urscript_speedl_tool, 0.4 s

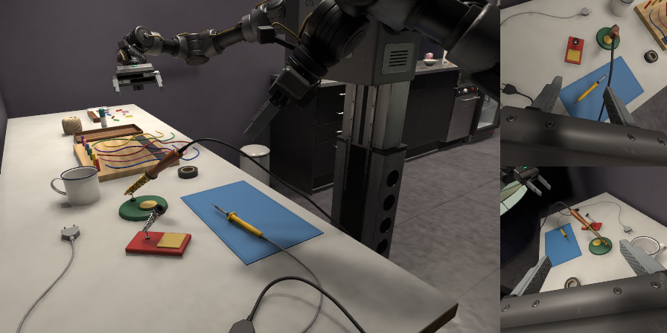R -325 158 1007, 34 35 -87, -94 5 -34, 110. L 8 160 598, -62 78 12, 17 -2 99, 66. Camera 417, -1 37 93, 100 2 0

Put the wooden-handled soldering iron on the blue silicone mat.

speedl(in_tool([0.000, 0.000, 0.000, 0.00, 0.00, 0.00]), a=5) # right
rq_move(0) # right
speedl(in_tool([0.120, 0.083, 0.131, 0.11, -0.52, 0.43]), a=5) # left
rq_move(101) # left
